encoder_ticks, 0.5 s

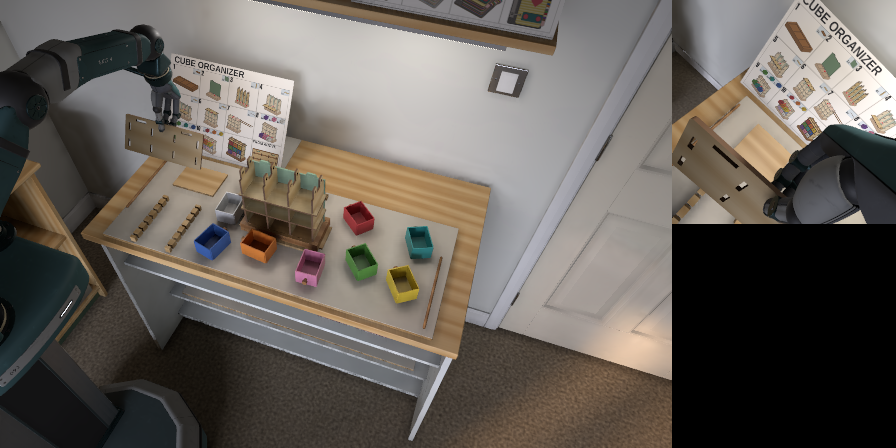R joints -90 51 57 64 0, 44 633 292, 0 -49 -87, 0 87 -49, 1, tips 15 38 124, 21 53 125, 5 54 125. Torso joints 758. Base. Camera 781 -183 1108, -19 62 -76, 94 33 3
1024,2630,2698,2780,2051,1,15,38,124,21,53,125,5,54,125,758,0,0,2048

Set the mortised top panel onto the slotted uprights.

1024,2703,2543,2922,2055,0,16,49,121,21,46,122,5,50,123,758,0,0,2048
